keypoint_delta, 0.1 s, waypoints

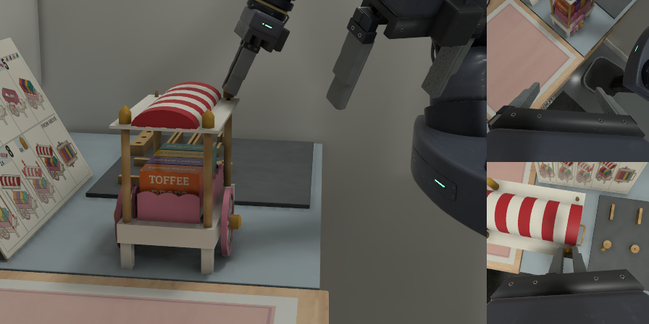R -14 212 1175, -40 91 -5, -14 0 99, 16. L 141 129 718, -25 88 39, 85 0 53, 110. Base. Camera 444, 1 28 96, 100 -2 0

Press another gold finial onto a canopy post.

R500502500498499515502499484 L500500501499499501501500498 B500500500
